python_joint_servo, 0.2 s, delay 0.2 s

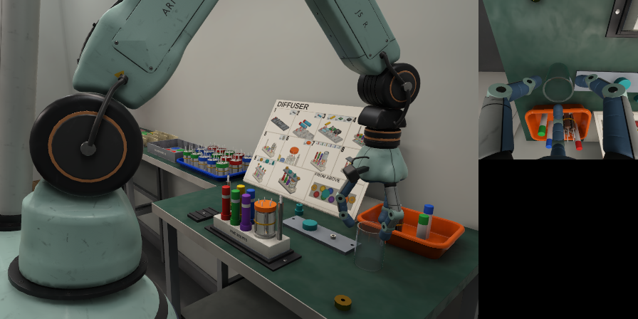R joints 21 20 112 6 39 -85, 401 -160 86, 1 0 -100, 51 86 1, 61, tips 0 -38 146, 34 19 146, -34 19 146. Torso joints 232. Base. Camera -169 -441 360, 63 73 -25, 76 -65 0
arm.servo_j([0.368, 0.353, 1.952, 0.104, 0.675, -1.485])
arm.gripper.move(0.061)
arm.move_thumb(0.000, -0.038, 0.146)
arm.move_index(0.034, 0.019, 0.146)
arm.move_middle(-0.034, 0.019, 0.146)
torso.move(0.232)
base.move(0.000, 0.000, 0.000)

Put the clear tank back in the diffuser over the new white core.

arm.servo_j([0.368, 0.371, 1.958, 0.108, 0.651, -1.490])
arm.gripper.move(0.059)
arm.move_thumb(0.000, -0.036, 0.146)
arm.move_index(0.032, 0.018, 0.146)
arm.move_middle(-0.032, 0.018, 0.146)
